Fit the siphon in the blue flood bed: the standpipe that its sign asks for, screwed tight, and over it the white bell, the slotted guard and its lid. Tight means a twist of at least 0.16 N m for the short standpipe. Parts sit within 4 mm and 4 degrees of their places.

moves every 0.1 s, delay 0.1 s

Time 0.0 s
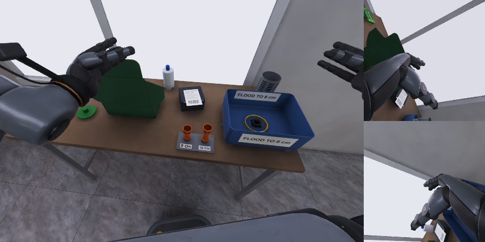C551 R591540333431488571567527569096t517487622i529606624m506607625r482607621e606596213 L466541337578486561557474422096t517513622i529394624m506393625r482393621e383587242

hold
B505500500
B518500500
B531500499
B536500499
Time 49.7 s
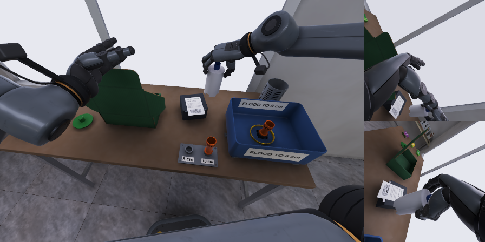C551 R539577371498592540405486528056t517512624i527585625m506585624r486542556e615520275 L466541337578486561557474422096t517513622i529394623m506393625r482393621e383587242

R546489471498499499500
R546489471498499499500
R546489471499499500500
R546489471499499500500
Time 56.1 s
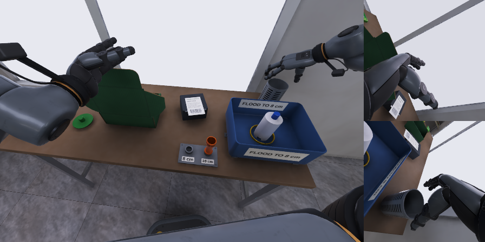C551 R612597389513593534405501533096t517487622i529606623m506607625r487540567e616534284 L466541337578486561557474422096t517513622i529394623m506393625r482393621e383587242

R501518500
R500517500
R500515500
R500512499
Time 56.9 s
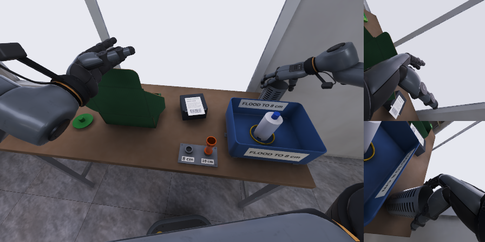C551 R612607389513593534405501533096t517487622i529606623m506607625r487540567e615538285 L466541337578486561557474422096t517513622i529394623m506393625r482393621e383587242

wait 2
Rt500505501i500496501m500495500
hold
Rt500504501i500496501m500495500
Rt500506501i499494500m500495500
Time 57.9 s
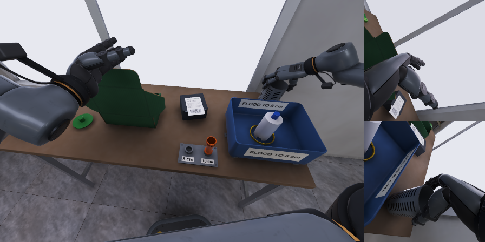C551 R612607388513593534405501533085t517496623i528598624m506598624r487540566e615538285 L466541337578486561557474422096t517513622i529394623m506393625r482393621e383587242

Rt500518502i499492501m500493500r500500497
Rt500521502i499489502m500490500
R500493500t500519502r500500497
R500482500t501519501i499487501m500488500r500500497
R500468500i499487501r500500497
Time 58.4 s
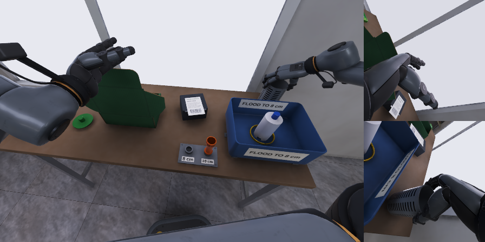C551 R612604388513593535405501533083t517498624i528597625m506598624r487540563e616536284 L466541337578486561557474422096t517513622i529394623m506393625r482393621e383587242

R499457500r500500497
R500450499
R500447498m500489500r500501497
R501447493e500483493
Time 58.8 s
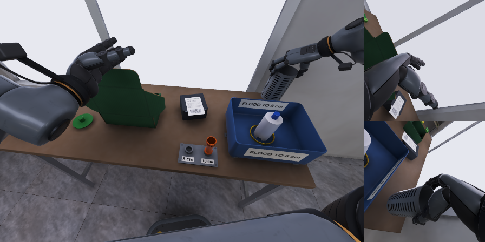C551 R612583388513593535405501533083t517498624i528597624m506598625r487540559e616531282 L466541337578486561557474422096t517513622i529394623m506393625r482393621e383587242

R502449486499499500500e501483488
R504458473499497500500r500501498
R505474459500495500500
R502485450500495501500
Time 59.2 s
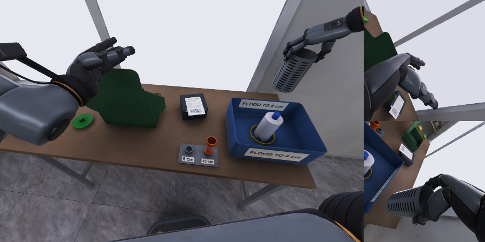C551 R614566377512593535404502529083t517498624i528597624m506598625r487542557e619525271 L466541337578486561557474422096t517513622i529394623m506393625r482393621e384587242

R496490448500494501500
R488491449499493500500
R478490452499493500500
R470490457499494501500
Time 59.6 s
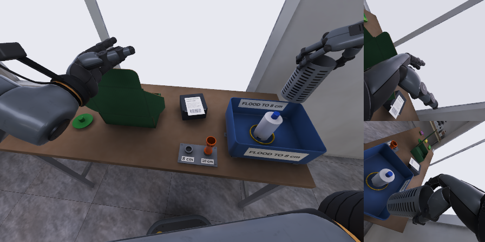C551 R609562355509593536402502520083t517498624i528597624m506598625r487542556e623527251 L466541337578486561557474422096t517513622i529394623m506393625r482393621e383587242

R464491462500494501500
R463493468500494501500e501508476
R465496475499495500500e501509484
R472502483499496500500e500505490
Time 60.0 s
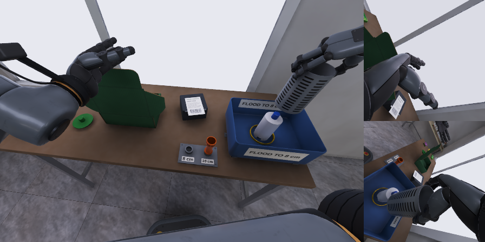C551 R594559341506593537401502512083t517498624i528597624m506598625r487542556e624531240 L466541337578486561557474422096t517513622i529394623m506393625r482393621e383587242

R484510491
R493511496500499501500
R498507498500499501500
hold
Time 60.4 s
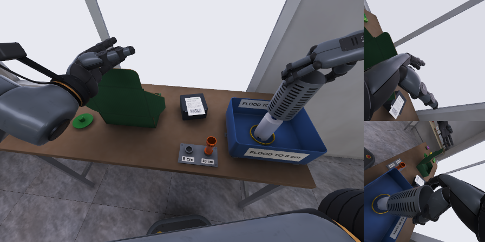C551 R589563338505593536401502510083t517498624i528597624m506598625r487542556e624531238 L466541337578486561557474422096t517513622i529394623m506393625r482393621e383587242

R499500500
Rt502519501r500501500
hold
hold
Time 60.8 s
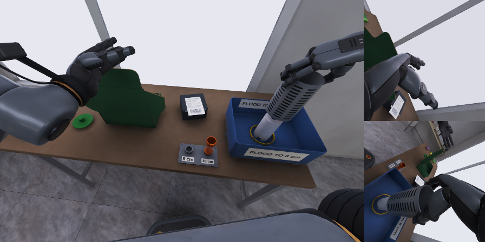C551 R589563338505593536400501510083t517498623i528597624m506597625r486543556e624531238 L466541337578486561557474422096t517513622i529394623m506393625r482393621e383587242

R499506499
R498515498500500501500
R498522498
R499528499
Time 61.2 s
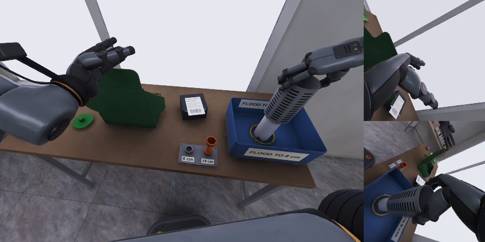C551 R589570338504593536400501510083t518498623i528597624m506597625r486543556e624532236 L466541337578486561557474422096t517513622i529394623m506393625r482393621e383587242

R499534499
R500538499
R500537499e501504500
R500534500
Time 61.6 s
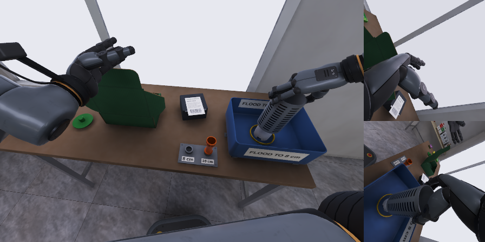C551 R589585337504593536401501510083t518498623i528597625m506597625r486543556e624532236 L466541337578486561557474422096t517513622i529394623m506393625r482393621e383587242

R499527500
R500520499
R500511499
hold
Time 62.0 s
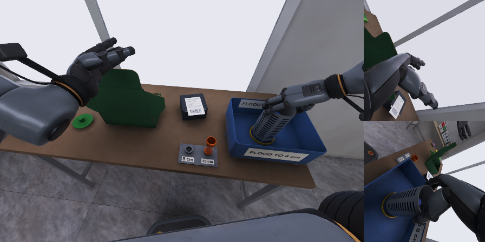C551 R589594337504593536400501510083t518498623i528597624m506597625r486543556e624532237 L466541337578486561557474422096t517513622i529394623m506393625r482393621e383587242

R499500500
hold
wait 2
R501505499
R502511499501500501500
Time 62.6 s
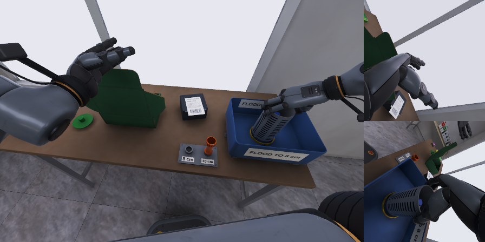C551 R589596338504593536400501510083t518498623i528597625m506597625r486543556e624532238 L466541337578486561557474422096t517513622i529394623m506393625r482393621e383587242

R502513499
R501510500
R500505500
R500502500
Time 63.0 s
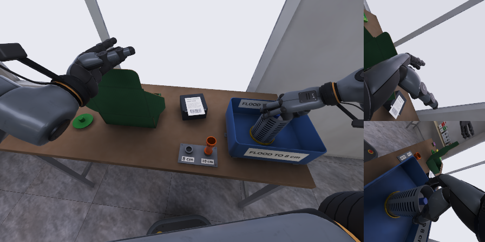C551 R589600338504593537400500510083t518498623i528597625m506597625r486543556e624532238 L466541337578486561557474422096t517513622i529394623m506393625r482393621e383587242

hold
Rt500519501
hold
hold
hold
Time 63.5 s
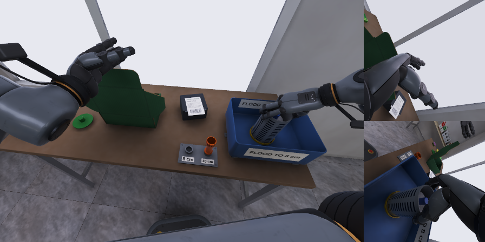C551 R589600338504593537400500510083t517497623i528596625m506597625r486543556e624532238 L466541337578486561557474422096t517513622i529394623m506393625r482393621e383587242

Lr501508501
Lr503537497
Lr505562472
Lr504556453
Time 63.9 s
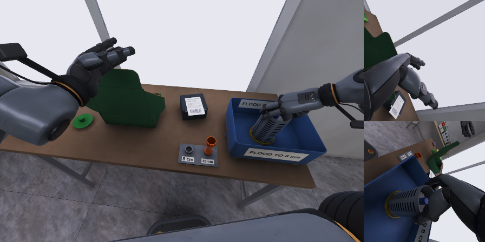C551 R589600338504593537400500510083t517497623i528596625m506597625r486543556e624532238 L466541337578486561557474422096t517513622i529394623m506393625r485431617e383587242

Lr502529451
hold
Lr500500490
Lr500500496
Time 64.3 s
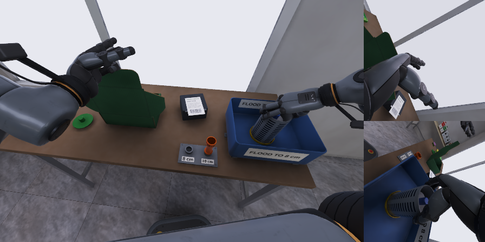C551 R589600338504593537400500510083t517497623i528596625m506597625r486543556e624532238 L466541337578486561557474422096t517513622i529394623m506393625r487460569e383587242

Rt501510501i500494501m500495500 Lt500495502i499505501m500506500r500500498
R500499500t501500500i500499500m500499500 Lt500489502i499511501m500511500
Rt500499500i500501500m500501500 L497501499496500499500t500489502i499511501m500512500
R500498500t500499500i500502500m500502500 L490502497489501496500t500490500i499512500m500512500
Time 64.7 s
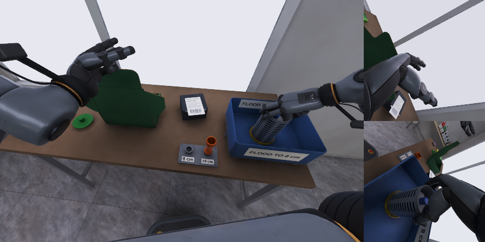C551 R589600338504593537400500510086t517495623i528597624m506598625r486543556e624532238 L465542337578487561557472422084t517504624i528404625m506403625r487460567e383587242

R499492499t499499500i500502500m500503500 L483504495480501493500t500490500i499512500m500512500
R499482499t499498500i500503500m500503500 L477506493473500491500t500491500i499511500m500512500
R503472501t500492499i500504500m500508500r500499504 L473507492469499489500t500489500i500504500m500505500
R509464503499502499500i500504500r500499505e500503495 L472508492467498488500t500496500i500504500m500505500
